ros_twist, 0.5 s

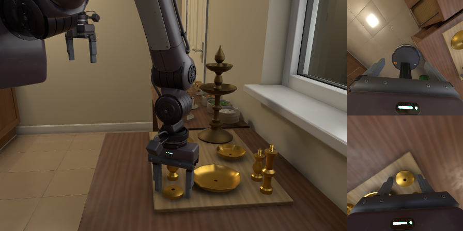R 172 -496 27, 0 0 -100, -20 98 0, 68. L 373 42 285, 0 0 -100, 0 -100 0, 110. Base. Camera -330 -824 409, 80 52 -31, 55 -84 1

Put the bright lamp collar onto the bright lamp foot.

right_twist: {linear: {x: -0.001, y: -0.001, z: -0.001}, angular: {x: 0.00, y: 0.00, z: 0.00}}
right_gripper: {position: 0.028}
left_twist: {linear: {x: 0.000, y: 0.001, z: 0.000}, angular: {x: 0.00, y: 0.00, z: 0.00}}
left_gripper: {position: 0.110}
cmd_vel: {linear: {x: 0.000, y: 0.000}, angular: {z: 0.000}}
